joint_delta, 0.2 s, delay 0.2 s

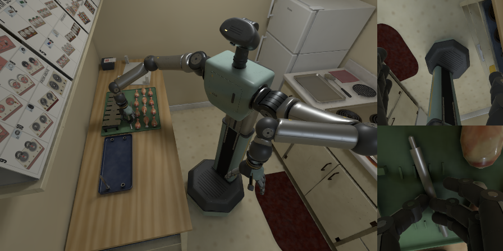R joints 51 69 -70 63 -75 -1 -67, 422 -588 26, -10 7 -99, -85 51 12, 0, tips 0 -23 145, 23 13 146, 0 -6 137, -23 -5 138. L joints 156 67 -140 138 -84 24 -90, 354 341 331, 0 0 -100, 48 -88 0, 126, tips 0 76 145, 23 -74 147, 0 -74 147, -23 -74 147. Torso joints 869. Base. Camera 800 462 1106, -46 -49 -74, -74 67 1

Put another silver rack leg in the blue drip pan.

R500545516583489487542509t500505499i500499500m500517509r500515507 L503503500503497501500500
